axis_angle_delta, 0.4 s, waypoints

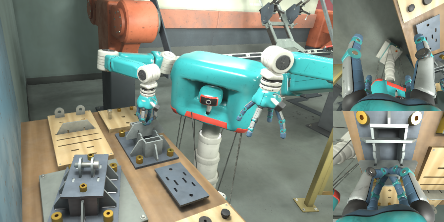R 399 -158 102, -1 -2 -100, 23 -97 2, 5, tips 0 -8 122, 9 0 122, 0 10 122, -10 0 122. L 420 287 242, 0 0 -100, 98 -22 0, 126, tips 0 73 123, 73 0 123, 0 -73 123, -73 0 123. Base. Camera 1209 378 616, -79 -43 -43, -51 86 7

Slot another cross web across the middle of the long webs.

right position: 0.0 0.0 -0.3; rotation: 0.25 -0.97 -0.06 0.1; gripper: 0.0; thumb: 0.0 2.0 -1.5; index: -3.0 0.0 -2.5; middle: 0.0 -3.1 -2.6; ring: 3.0 0.0 -2.4
left position: 0.0 0.0 0.0; rotation: -0.13 -0.99 -0.03 0.1
base: 0.0 0.0 0.0
